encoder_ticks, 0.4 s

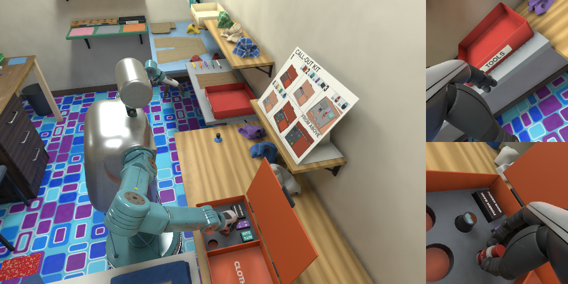R joints 39 123 -60 129 111 -13 -17, 365 -441 53, 0 0 -100, 95 31 0, 16, tips 15 30 125, 22 60 125, 4 62 125. L joints 3 55 51 137 73 -105 18, 371 429 151, 0 0 -100, -100 0 0, 96, tips 15 12 123, 21 -106 124, 4 -106 125. Torso joints 194. Base. Camera 129 -948 1012, 25 70 -66, 94 -34 0
2494,3445,1367,3519,3306,1900,1858,16,15,30,125,22,60,125,4,62,125,2080,2675,2628,3606,2874,852,2249,96,15,12,123,21,-106,124,4,-106,125,194,0,0,2048

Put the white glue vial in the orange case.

2464,3436,1369,3516,3282,1927,1875,1,15,43,121,21,53,123,4,57,123,2080,2675,2629,3605,2874,852,2249,96,15,12,123,21,-106,124,4,-106,125,194,0,0,2048
